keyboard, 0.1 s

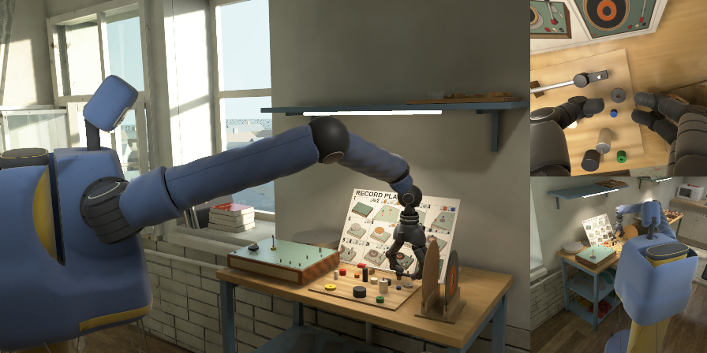R 450 575 1507, 0 100 0, 60 0 -80, 41, tips 0 -33 159, 15 31 160, -15 31 160. Base. Camera 623, 0 15 99, 100 3 0

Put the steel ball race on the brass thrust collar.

> x2 thumb 0 2 0 index 0 -2 0 middle 0 -2 0
